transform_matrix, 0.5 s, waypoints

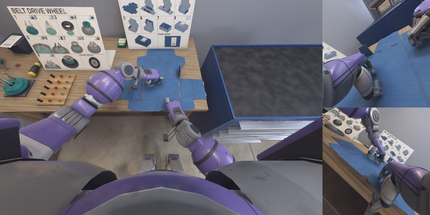R 311 -42 -4, 38 9 -92, 89 22 39, 27, tips 16 18 106, 16 76 108, 6 43 75, -10 40 66. L 469 33 0, 8 -14 -99, -42 89 -16, 9, tips 17 -30 105, 18 -65 108, 6 -44 74, -10 -40 66. Base. Head 0 66. Camera 78 0 537, 41 0 -91, 0 -100 0
right matrix: -0.244 0.893 0.378 0.311 0.970 0.225 0.094 -0.042 -0.001 0.389 -0.921 -0.004; gripper: 0.027; thumb: 0.016 0.018 0.106; index: 0.016 0.076 0.108; middle: 0.006 0.043 0.075; ring: -0.010 0.040 0.066
left matrix: -0.905 -0.418 0.078 0.469 -0.426 0.893 -0.145 0.033 -0.009 -0.164 -0.986 0.000; gripper: 0.009; thumb: 0.017 -0.030 0.105; index: 0.018 -0.065 0.108; middle: 0.006 -0.044 0.074; ring: -0.010 -0.040 0.066
base: 0.000 0.000 0.000
head: -0.001 1.149

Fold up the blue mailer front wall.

right matrix: -0.245 0.894 0.375 0.315 0.970 0.226 0.095 -0.042 0.000 0.387 -0.922 -0.010
left matrix: -0.908 -0.413 0.074 0.467 -0.419 0.894 -0.159 0.032 0.000 -0.175 -0.985 -0.018; gripper: 0.019; thumb: 0.016 -0.020 0.113; index: 0.017 -0.065 0.108; middle: 0.006 -0.044 0.075
